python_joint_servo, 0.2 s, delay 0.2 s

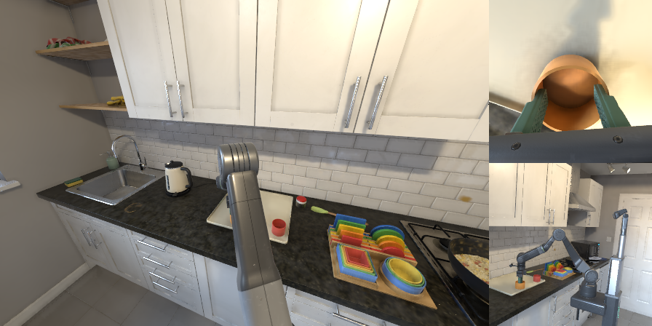R joints -32 49 71 0 60 6, 589 253 68, 1 0 -100, 45 -90 1, 55. Torso joints 524. Base. Camera -79 27 691, 88 25 -40, 27 -96 0
arm.servo_j([-0.559, 0.853, 1.240, -0.007, 1.039, 0.101])
arm.gripper.move(0.055)
torso.move(0.524)
base.move(0.000, 0.000, 0.000)

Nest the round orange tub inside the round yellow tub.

arm.servo_j([-0.525, 0.764, 1.263, -0.007, 1.104, 0.084])
arm.gripper.move(0.056)
